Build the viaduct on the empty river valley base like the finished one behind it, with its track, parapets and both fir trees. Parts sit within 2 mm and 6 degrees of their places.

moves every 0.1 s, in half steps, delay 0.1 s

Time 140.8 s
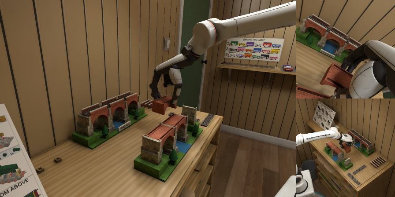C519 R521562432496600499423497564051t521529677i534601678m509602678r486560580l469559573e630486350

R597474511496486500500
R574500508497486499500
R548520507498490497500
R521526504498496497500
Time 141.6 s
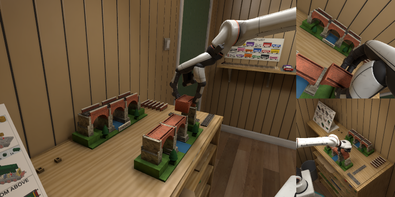C519 R541562434496600497416498555051t521529677i534601678m509602678r486560580l469559572e637487342

hold
hold
hold
R500500500
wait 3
R503502501497500502500
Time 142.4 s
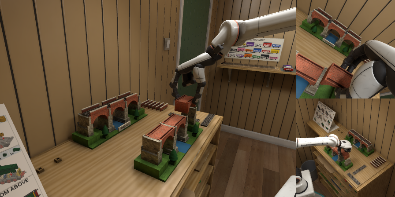C519 R541563434496600497417499555051t521529677i534601678m509602678r486560580l469559572e637487342

R502508503495500503500
R502510503
R503508501
R503504501
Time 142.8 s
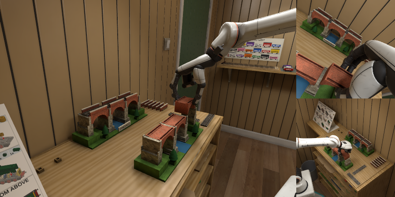C519 R541564435495600494417499555051t521529677i534601678m509602678r486560580l469559572e636486343

R504500502
R503500501503500498500
R501502497507500496500
R499504494505500497500
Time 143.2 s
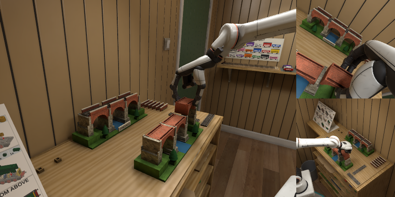C519 R541565435495600495417499555051t521529677i534601678m509602678r486560580l469559572e636486343

R500504496503500498500
R499502498
R500500500502500499500
hold
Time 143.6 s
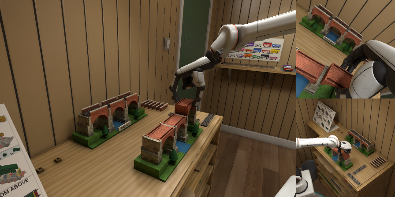C519 R541566434497600498417499555051t521529677i534601678m509602678r486560580l469559572e637487342

R502498499
hold
R500502500499500498500
R500508500497500495500
R498510501497500495500
